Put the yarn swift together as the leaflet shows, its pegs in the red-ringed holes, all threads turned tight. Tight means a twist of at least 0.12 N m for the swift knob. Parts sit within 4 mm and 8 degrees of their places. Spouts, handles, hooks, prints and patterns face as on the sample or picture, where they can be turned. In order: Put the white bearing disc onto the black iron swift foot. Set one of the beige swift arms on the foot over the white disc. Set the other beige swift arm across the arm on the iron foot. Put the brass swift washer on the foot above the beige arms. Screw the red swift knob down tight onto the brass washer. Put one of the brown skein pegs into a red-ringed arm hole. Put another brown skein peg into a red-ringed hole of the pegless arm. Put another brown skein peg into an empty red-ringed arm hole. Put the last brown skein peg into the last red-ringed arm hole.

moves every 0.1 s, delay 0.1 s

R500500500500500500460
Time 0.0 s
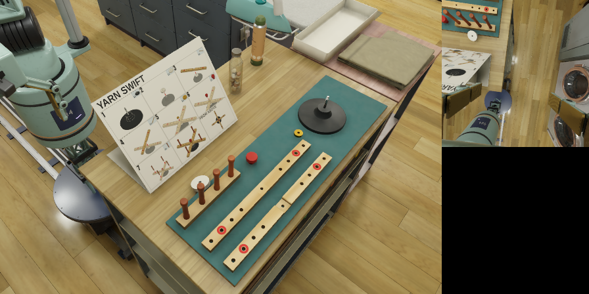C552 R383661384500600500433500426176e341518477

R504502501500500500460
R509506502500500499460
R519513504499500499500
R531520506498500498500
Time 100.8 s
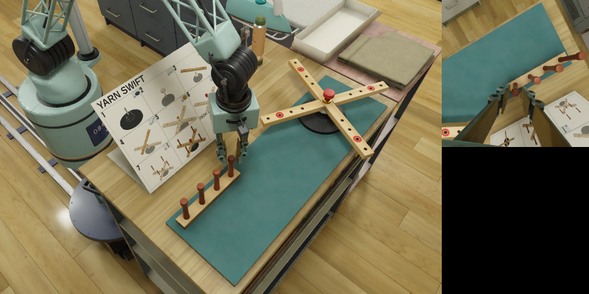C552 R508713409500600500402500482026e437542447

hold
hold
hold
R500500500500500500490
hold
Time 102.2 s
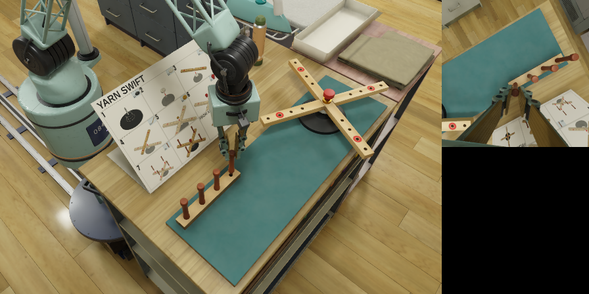C552 R508704409500600500402500482019e433539449

R516461525500494501500
R522473536500492501500
R526486544500490501500
R528495547500489500500
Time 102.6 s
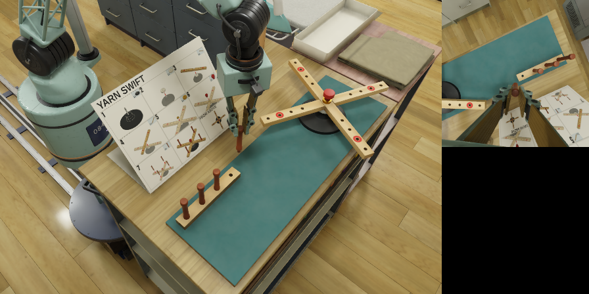C552 R515689421500600498404499472019e428534458

R529498547500489499500
R528499547501489499500
R528499548501489499500
R529499547501489499500
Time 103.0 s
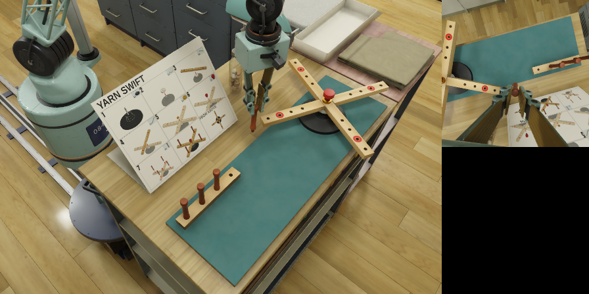C552 R528688442499600497410498456019e434535469

R528498547501489499500
R528499547501489499500
R528499548501489499500
R529499548501489499500
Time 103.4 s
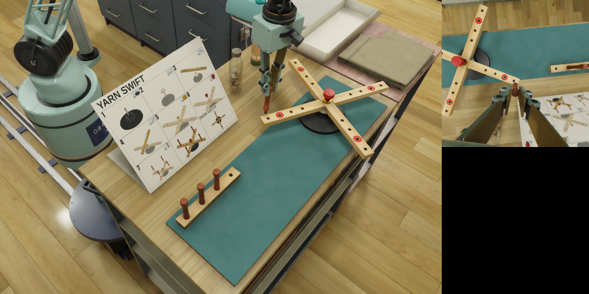C552 R540687462500600496419498442019e441538478

R528499547501489499500
R528499547501489499500
R528499547501489499500
R528500547500489499500
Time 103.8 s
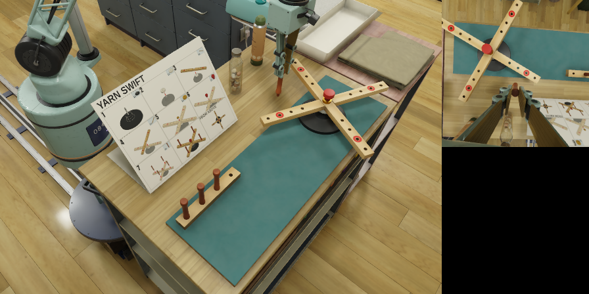C552 R552686483500600495429497429019e449542488

R529499547500489499500
R528498547501490499500
R528499547501490498500
R528500546501489498500
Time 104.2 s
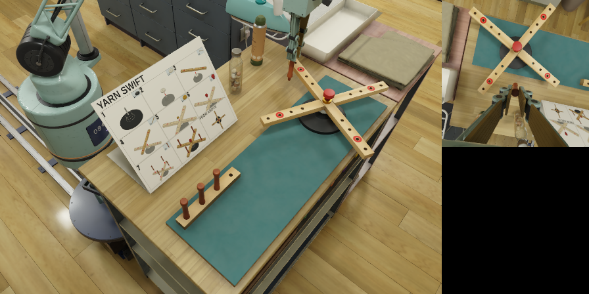C552 R565686504500600494441496419019e457549499

R527499545500489499500
R523501539500491499500
R518503531501493499500
R511507518501495498500
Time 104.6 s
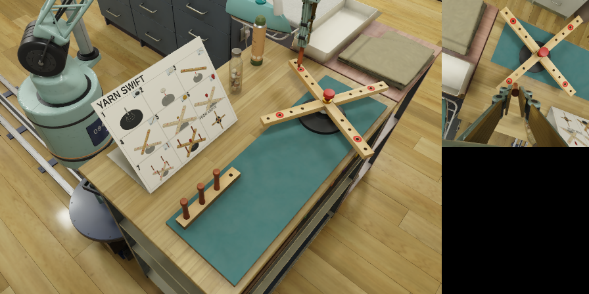C552 R576686522501600493454495411019e465557509

R506512508501497498500
R502512502501498499500
R501508499
R500504499
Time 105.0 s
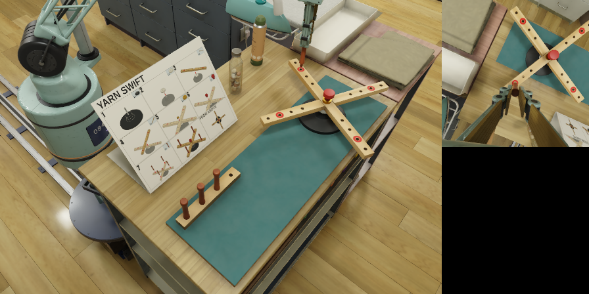C552 R578690526503600494458496409019e468560512

R500503500
hold
hold
hold
hold
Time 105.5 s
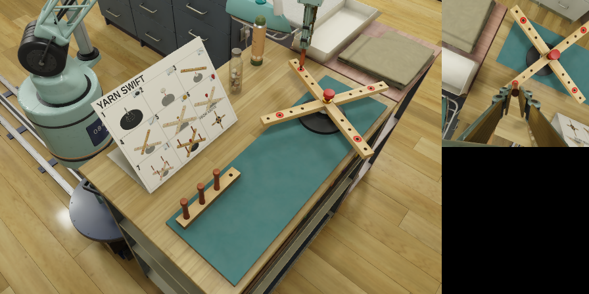C552 R578691526503600494458496409019e469561512

R500502500
R501504500
R501505500
R501505500
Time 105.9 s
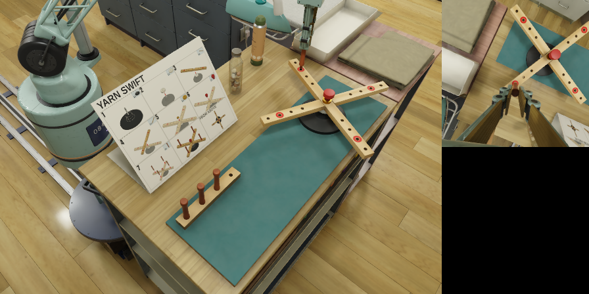C552 R578692526503600494458496409019e469561512

R500505500
R500506500
R500506500
R500506500
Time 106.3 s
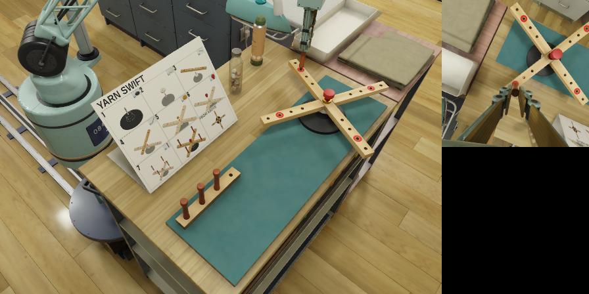C552 R579695526503600495458496409019e470562512

R500506500
R500506500
R500507500
R499507500
